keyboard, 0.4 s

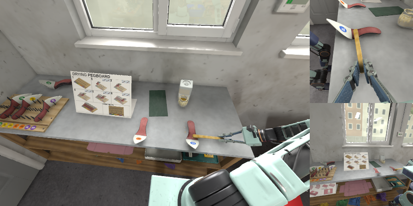R 415 733 351, -71 66 23, 9 -25 97, 13. Base. Head 6 49. Camera 763, 0 75 66, 100 0 0

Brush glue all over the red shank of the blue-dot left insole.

> d10 r3 s1 x4
